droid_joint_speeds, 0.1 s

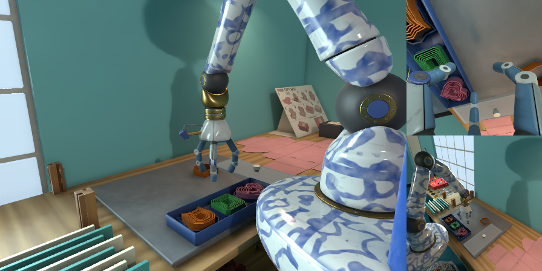R joints -29 24 -25 126 19 34 36, 420 48 86, -1 1 -100, 69 -72 -1, 78, tips 0 -47 146, 41 24 147, -40 24 147. Torso joints 514. Base. Camera -122 499 354, 78 -59 -23, -61 -79 -3

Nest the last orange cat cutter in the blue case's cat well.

[0.16, 0.53, -0.32, -0.83, 0.39, 0.43, 1.04, 0.45, 0.000, 0.000, 0.000, 0.000, 0.000, 0.000, 0.000, 0.000, 0.000, 0.000, 0.000, 0.000, 0.00]
